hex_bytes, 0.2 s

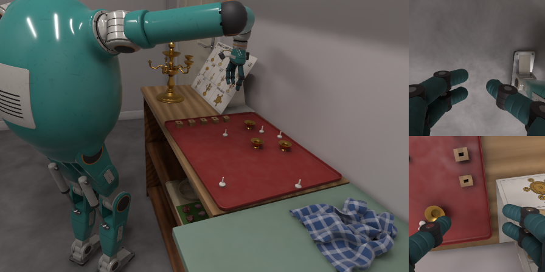R 155 323 1085, 0 100 3, -31 -2 95, 58, tips 0 -38 146, 12 37 147, -12 37 147. L -698 886 1194, 0 100 1, 90 0 -43, 20, tips 0 19 146, 12 -18 147, -12 -18 147. Base. Camera 1314, 4 48 88, 100 -8 0

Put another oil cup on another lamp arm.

72C5918BC8008008008A4800800800800800800800800800800800800800800800D6C800800800800800800800800800800800800
